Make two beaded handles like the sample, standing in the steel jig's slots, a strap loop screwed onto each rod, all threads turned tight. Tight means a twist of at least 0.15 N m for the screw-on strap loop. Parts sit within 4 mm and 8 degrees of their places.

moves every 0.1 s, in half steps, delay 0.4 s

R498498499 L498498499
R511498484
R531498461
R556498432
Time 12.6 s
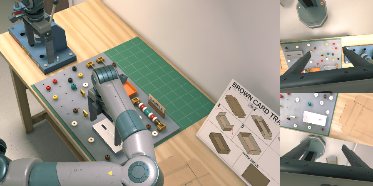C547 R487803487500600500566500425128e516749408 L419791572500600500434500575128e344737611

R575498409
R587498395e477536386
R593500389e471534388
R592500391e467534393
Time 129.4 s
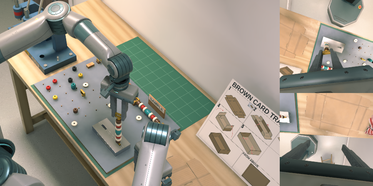C547 R525803433500600500555500416128e501762357 L498816514500600500421500561029e439751576

L496500501499586502500
hold
hold
hold
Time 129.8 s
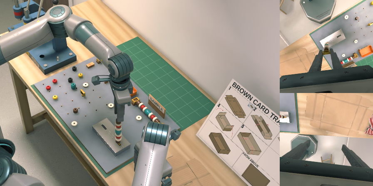C547 R525803433500600500555500416128e501762357 L498816514500600499497501600029e439754576

L496500501502502501500
hold
hold
L496500501500500500512
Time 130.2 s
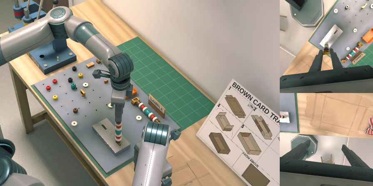C547 R525803433500600500555500416128e501762357 L498816514500600499509501600029e440755576

hold
hold
hold
L498498499500480500500
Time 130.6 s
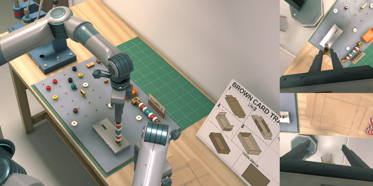C547 R525803433500600500555500416128e501762357 L498816514500600500510500600041e440755576

L498498499500444500500
L496498501500404500500
L496496501500374500500
L496496501500360500500e497476495
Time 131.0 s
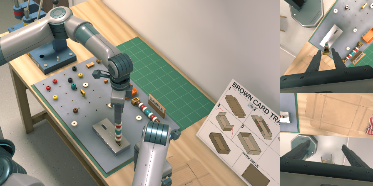C547 R525803433500600500555500416128e501762357 L498816514500600500505500600041e440755576

L498496501500352500500
L498498501500350500500
L498498499500350500500
L498498499500350500500e496472493
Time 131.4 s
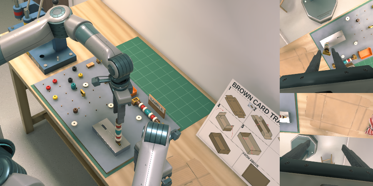C547 R525803433500600500555500416128e501762357 L498816514500600500449500586041e439753576

L496498499500350500500
L498498501500350500500
L496498501500350500500
L498498501500350500500e493466488
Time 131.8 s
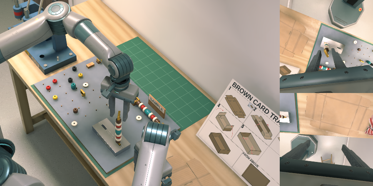C547 R525803433500600500555500416128e501762357 L498816514500600500402500518041e438748575

L498498501501350498500
L498498501501350498500
L496496499501348498500
L496496499500346500500
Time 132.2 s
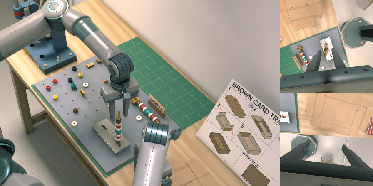C547 R525803433500600500555500416128e501762356 L498816514499600499429499430041e437743574

L496498501500344500500
L498498501500342500500e493456473
L498498501500342500500
L498496501500344500500
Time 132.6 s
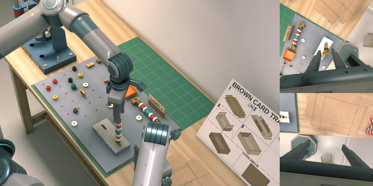C547 R525803433500600500555500416128e501762357 L498816514500600500496500400041e436736571

L498496501500354500500
L498498501500368500500
L498498501500408500500
hold
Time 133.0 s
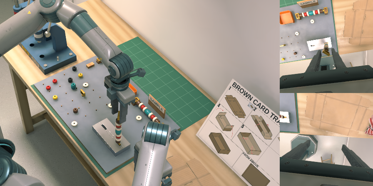C547 R525803433500600500555500416128e501762357 L498816514500600500575500434041e434728567

L496498501500482500500
hold
hold
hold
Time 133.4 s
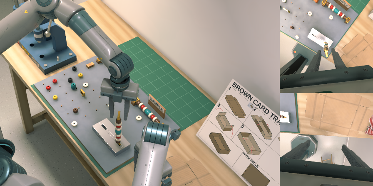C547 R525803433500600500555500416128e501762357 L498816514500600500599500489041e433723564

L498498499500500500460
hold
hold
L496498501
hold
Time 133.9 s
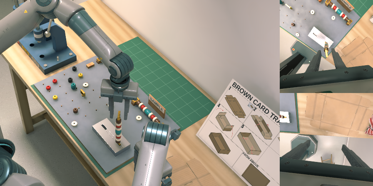C547 R525803433500600500555500416128e501762357 L498816514500600500600500490021e433723564

hold
L496498501500516500500
L498498501500552500500
L498498501500594500500
L498498501500626500500
